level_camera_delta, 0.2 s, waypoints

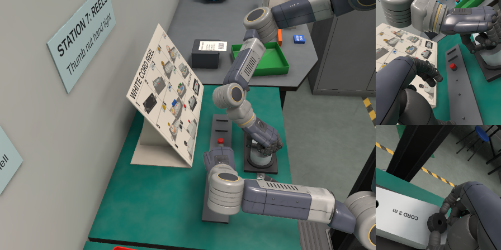R 195 736 645, 0 100 0, 94 0 -35, 17, tips 17 25 107, 17 69 108, 7 43 74, -10 40 66, -21 39 60. L 62 672 521, 0 94 34, -1 34 -94, 65, tips 15 -7 125, 24 -87 126, 7 -86 125, -10 -40 66, -21 -39 60. Base. Camera 794, -4 69 73, 100 6 0

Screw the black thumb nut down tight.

R501500500500488500497t500499499i500495500m500500500l500500499 L500500500500500500501t500500500i500500500m500500500r500500499l500500500
